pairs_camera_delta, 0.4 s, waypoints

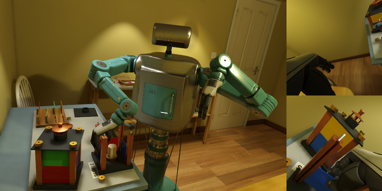R -193 234 910, -19 94 27, -94 -9 -34, 0, tips 15 38 125, 25 50 126, 7 53 125. L 254 66 858, -11 95 29, 42 -22 88, 96, tips 15 12 123, 21 -106 124, 4 -106 125. Base. Camera 1384, 11 -95 -29

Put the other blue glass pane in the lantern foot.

R: position x=+2 y=-25 z=-7 grip=+4 thumb thumb_x=+0 thumb_y=-4 thumb_z=+0 index index_x=+0 index_y=+2 index_z=+0 middle middle_x=+1 middle_y=+2 middle_z=+0 | L: position x=+0 y=+0 z=+0 | base forward=+0 left=+0 turn_left=+0.0
